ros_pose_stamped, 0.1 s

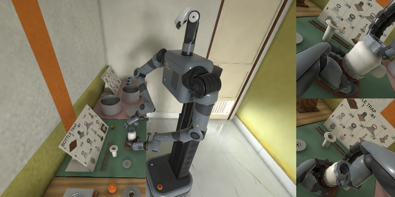R 367 -73 153, 0 1 -100, 99 -12 0, 47, tips 17 14 124, 26 77 125, 6 79 125, -14 43 56. L 366 -66 42, 16 -91 -37, -97 -22 12, 52, tips 17 0 124, 28 -93 125, 6 -44 74, -13 -40 66. Base. Camera 501 663 930, -28 -79 -54, -95 30 4
right_pose: {position: {x: 0.3674, y: -0.0728, z: 0.1535}, orientation: {x: -0.748, y: -0.664, z: -0.004, w: 0.002}}
right_gripper: {position: 0.0470}
right_thumb: {thumb_x: 0.0169, thumb_y: 0.0145, thumb_z: 0.1236}
right_index: {index_x: 0.0263, index_y: 0.0774, index_z: 0.1246}
right_middle: {middle_x: 0.0056, middle_y: 0.0787, middle_z: 0.1249}
right_ring: {ring_x: -0.0136, ring_y: 0.0430, ring_z: 0.0563}
left_pose: {position: {x: 0.3660, y: -0.0665, z: 0.0418}, orientation: {x: 0.668, y: -0.490, z: 0.405, w: 0.386}}
left_gripper: {position: 0.0517}
left_thumb: {thumb_x: 0.0166, thumb_y: 0.0001, thumb_z: 0.1236}
left_index: {index_x: 0.0277, index_y: -0.0925, index_z: 0.1254}
left_middle: {middle_x: 0.0056, middle_y: -0.0436, middle_z: 0.0744}
left_ring: {ring_x: -0.0131, ring_y: -0.0402, ring_z: 0.0664}
base: {forward: 0.0000, left: 0.0000, turn_left: 0.000}

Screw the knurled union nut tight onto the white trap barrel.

right_pose: {position: {x: 0.3670, y: -0.0728, z: 0.1532}, orientation: {x: -0.748, y: -0.664, z: -0.003, w: 0.004}}
right_gripper: {position: 0.0319}
right_thumb: {thumb_x: 0.0189, thumb_y: 0.0310, thumb_z: 0.1206}
right_index: {index_x: 0.0258, index_y: 0.0689, index_z: 0.1231}
right_middle: {middle_x: 0.0056, middle_y: 0.0697, middle_z: 0.1229}
right_ring: {ring_x: -0.0135, ring_y: 0.0430, ring_z: 0.0562}
left_pose: {position: {x: 0.3645, y: -0.0592, z: 0.0417}, orientation: {x: 0.668, y: -0.490, z: 0.405, w: 0.386}}
left_gripper: {position: 0.0571}
left_thumb: {thumb_x: 0.0166, thumb_y: 0.0041, thumb_z: 0.1236}
left_index: {index_x: 0.0277, index_y: -0.0965, index_z: 0.1254}
left_middle: {middle_x: 0.0056, middle_y: -0.0436, middle_z: 0.0754}
left_ring: {ring_x: -0.0132, ring_y: -0.0404, ring_z: 0.0670}
base: {forward: 0.0000, left: -0.0002, turn_left: 0.000}
